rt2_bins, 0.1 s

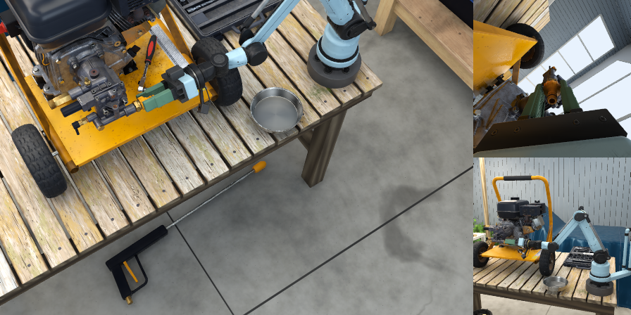R 451 395 232, 71 71 0, -62 62 48, 33. Camera 100 1165 1459, 7 -48 -88, -98 -21 3

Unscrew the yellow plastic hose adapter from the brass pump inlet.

0 128 128 128 128 128 128 128
